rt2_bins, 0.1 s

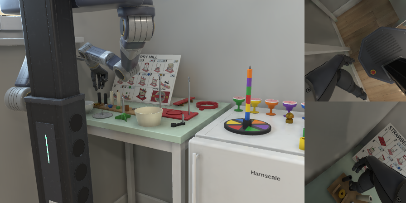R 465 262 952, 0 0 -100, 99 12 0, 32, tips 15 23 124, 24 70 125, 6 71 125, -10 40 66, -21 39 60. L 86 195 578, -67 -6 -74, -74 -6 67, 96, tips 15 12 123, 21 -106 124, 4 -106 125, -13 -107 122, -28 -104 102. Base. Camera -786 -679 1218, 88 43 -23, 43 -90 -3

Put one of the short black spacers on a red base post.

0 128 128 128 128 128 128 168 128 128 128 128 128 128 128 128 128 128 128 128 128 128 128 128 128 128 128 128 128 0 128 128 128 128 128 128 128 128 128 128 128 128 128 128 128 128 128 128
